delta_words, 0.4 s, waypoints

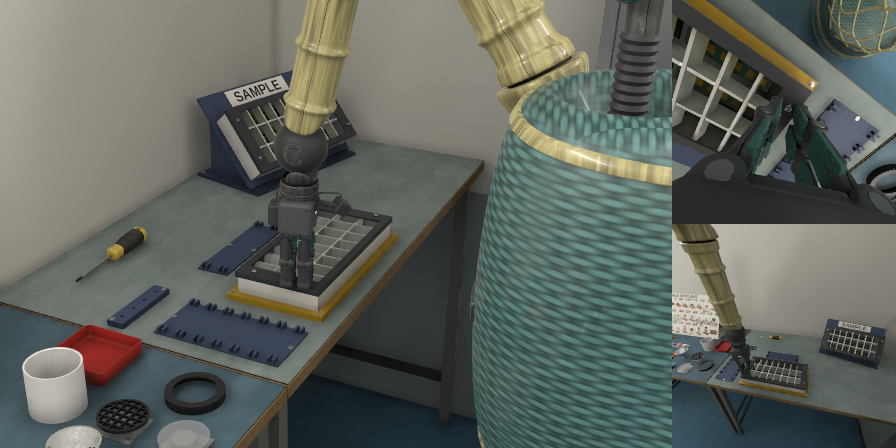R -54 719 1351, -3 100 1, -13 0 -99, 17. Base. Camera 790, 1 42 91, 100 -2 0

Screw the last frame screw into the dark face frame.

R down 1 near 3 ccw 14 close 16
